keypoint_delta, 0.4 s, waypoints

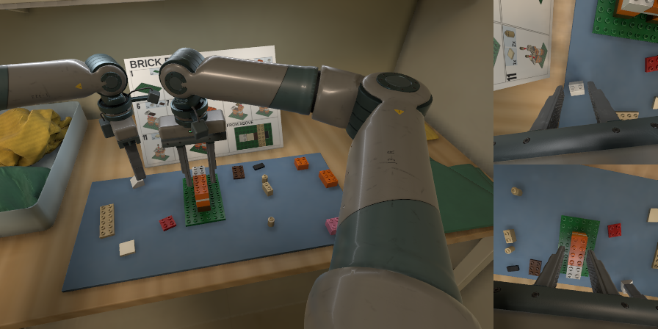R -111 488 495, 0 100 0, -98 0 -21, 44. L -290 526 572, 0 100 0, 47 0 -88, 48. Camera 585, 0 67 74, 100 1 0

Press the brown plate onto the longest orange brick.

R556499573500501496499500502 L500500500
